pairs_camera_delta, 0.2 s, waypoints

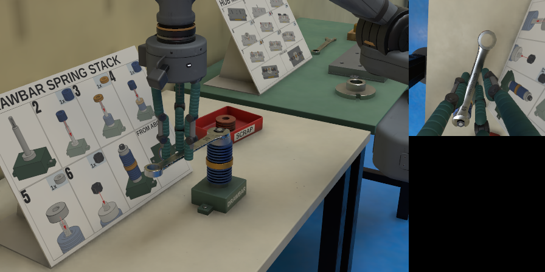R -46 23 1081, 0 91 40, -91 17 -39, 30. Camera 631, 0 -91 -41

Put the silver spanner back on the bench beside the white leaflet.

position x=-4 y=+5 z=-13 rotation rx=+0.1 ry=+0.4 rz=+0.1 grip=-30
